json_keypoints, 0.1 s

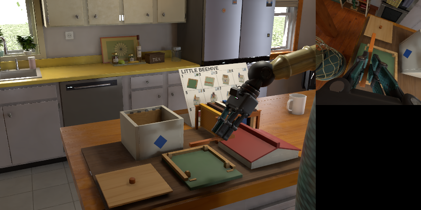R 583 -11 171, 0 63 -78, 100 0 0, 12. Base. Camera -205 550 567, 88 -37 -30, -39 -92 -1
{"arm": {"points": [582.2, -86.0, 264.3, 566.6, -10.8, 170.7, 598.8, -10.8, 170.9]}, "base": [0.0, 0.0, 0.000]}

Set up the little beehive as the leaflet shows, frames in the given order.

{"arm": {"points": [576.7, -79.5, 225.1, 563.0, -4.3, 131.5, 591.5, -4.3, 131.7]}, "base": [0.1, 0.0, 0.000]}
